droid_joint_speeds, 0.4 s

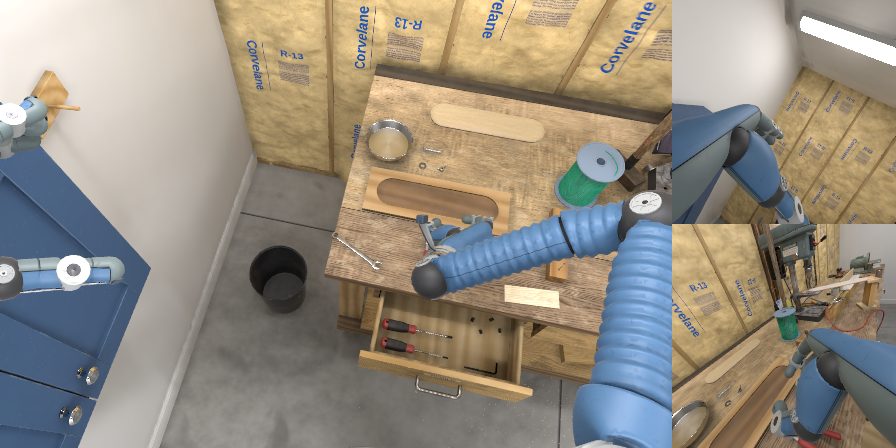R joints 86 61 52 117 31 97 24, 575 -587 340, 64 -25 -73, -40 -91 -5, 33, tips 29 34 184, 29 116 185, 10 70 120, -18 65 107. L joints 142 59 74 113 111 26 -102, 594 80 1102, 8 -92 -38, -97 2 -25, 154, tips 26 17 196, 37 -167 199, 7 -168 200, -22 -169 194. Torso joints 539. Camera 231 -19 1558, 37 -23 -90, -53 -85 0

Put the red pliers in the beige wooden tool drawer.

[-0.32, -0.34, 0.02, -0.26, 0.16, 0.01, 0.25, 0.79, 0.000, 0.000, 0.000, 0.000, 0.000, 0.000, 0.000, 0.000, 0.000, 0.000, 0.000, 0.000, 0.00, 0.00, 0.00, 0.00, 0.00, 0.00, 0.00, 0.00, 0.000, 0.000, 0.000, 0.000, 0.000, 0.000, 0.000, 0.000, 0.000, 0.000, 0.000, 0.000, -0.001]
